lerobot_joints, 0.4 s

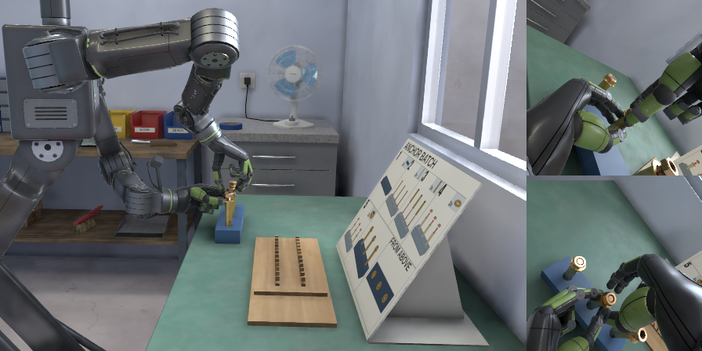R joints 102 23 -125 123 -137 67 -69, 418 -59 116, -1 -2 -100, 99 10 -2, 30, tips 15 24 125, 23 69 125, 7 70 125, -10 40 66, -21 39 59. L joints 16 5 -80 91 113 90 -5, 412 -53 78, 89 -43 -14, -44 -90 0, 11, tips 15 -32 125, 24 -59 125, 7 -58 125, -10 -43 56, -22 -42 51. Torso joints 440. Base. Camera 186 -1312 441, 24 94 -23, 97 -24 2
{"right_j1.pos": 102.1, "right_j2.pos": 23.0, "right_j3.pos": -125.5, "right_j4.pos": 123.0, "right_j5.pos": -137.2, "right_j6.pos": 67.1, "right_j7.pos": -68.7, "right_grip.pos": 31, "right_thumb_x.pos": 14.5, "right_thumb_y.pos": 24.3, "right_thumb_z.pos": 124.6, "right_index_x.pos": 23.3, "right_index_y.pos": 68.8, "right_index_z.pos": 124.9, "right_middle_x.pos": 6.7, "right_middle_y.pos": 69.6, "right_middle_z.pos": 125.1, "right_ring_x.pos": -9.6, "right_ring_y.pos": 40.2, "right_ring_z.pos": 65.7, "right_little_x.pos": -21.4, "right_little_y.pos": 38.8, "right_little_z.pos": 59.5, "left_j1.pos": 15.7, "left_j2.pos": 4.6, "left_j3.pos": -79.6, "left_j4.pos": 91.2, "left_j5.pos": 112.6, "left_j6.pos": 90.2, "left_j7.pos": -4.5, "left_grip.pos": 12, "left_thumb_x.pos": 15.2, "left_thumb_y.pos": -32.1, "left_thumb_z.pos": 124.5, "left_index_x.pos": 24.3, "left_index_y.pos": -59.0, "left_index_z.pos": 125.2, "left_middle_x.pos": 6.7, "left_middle_y.pos": -58.0, "left_middle_z.pos": 124.6, "left_ring_x.pos": -10.1, "left_ring_y.pos": -43.2, "left_ring_z.pos": 55.9, "left_little_x.pos": -22.1, "left_little_y.pos": -42.2, "left_little_z.pos": 51.0, "t1.pos": 439.7, "forward.pos": 0.0, "left.pos": 0.0, "turn_left.pos": 0.0}

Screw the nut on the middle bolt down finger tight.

{"right_j1.pos": 101.9, "right_j2.pos": 23.1, "right_j3.pos": -125.5, "right_j4.pos": 122.7, "right_j5.pos": -137.2, "right_j6.pos": 67.0, "right_j7.pos": -68.5, "right_grip.pos": 20, "right_thumb_x.pos": 14.6, "right_thumb_y.pos": 30.3, "right_thumb_z.pos": 124.6, "right_index_x.pos": 23.3, "right_index_y.pos": 64.8, "right_index_z.pos": 124.9, "right_middle_x.pos": 6.7, "right_middle_y.pos": 64.6, "right_middle_z.pos": 125.1, "right_ring_x.pos": -9.7, "right_ring_y.pos": 40.2, "right_ring_z.pos": 65.7, "right_little_x.pos": -20.9, "right_little_y.pos": 38.8, "right_little_z.pos": 59.2, "left_j1.pos": 15.7, "left_j2.pos": 4.6, "left_j3.pos": -79.6, "left_j4.pos": 91.0, "left_j5.pos": 112.6, "left_j6.pos": 90.2, "left_j7.pos": -4.5, "left_grip.pos": 0, "left_thumb_x.pos": 14.9, "left_thumb_y.pos": -49.8, "left_thumb_z.pos": 118.8, "left_index_x.pos": 22.5, "left_index_y.pos": -50.1, "left_index_z.pos": 122.2, "left_middle_x.pos": 5.4, "left_middle_y.pos": -48.3, "left_middle_z.pos": 120.1, "left_ring_x.pos": -10.3, "left_ring_y.pos": -43.4, "left_ring_z.pos": 55.7, "left_little_x.pos": -21.5, "left_little_y.pos": -41.7, "left_little_z.pos": 51.1, "t1.pos": 439.7, "forward.pos": 0.1, "left.pos": 0.0, "turn_left.pos": 0.0}
